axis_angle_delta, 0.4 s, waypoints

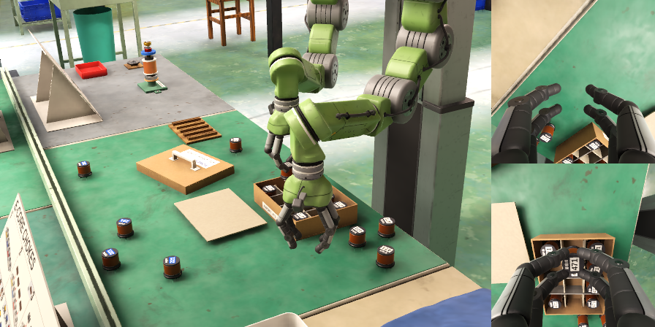R 322 30 99, 0 0 -100, -100 0 0, 11, tips 19 -13 145, 18 14 145, -18 15 145, -18 -14 146. L 456 360 97, 0 0 -100, 71 -71 0, 37, tips 18 26 147, 18 -27 147, -18 -26 147, -18 26 146. Base. Camera 999 1290 779, -37 -83 -43, -90 43 -5

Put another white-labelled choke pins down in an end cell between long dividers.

right position: 0.1 0.0 -3.0; rotation: 0.00 0.12 -0.99 0.5; gripper: 0.0; thumb: 0.0 0.9 -0.4; index: 0.0 -1.6 -0.7; middle: 0.0 -1.6 -0.6; ring: 0.0 1.7 -0.7
left position: 0.1 0.1 -0.1; index: 0.0 0.0 0.0; middle: 0.0 0.0 0.0; ring: 0.0 -0.1 0.0
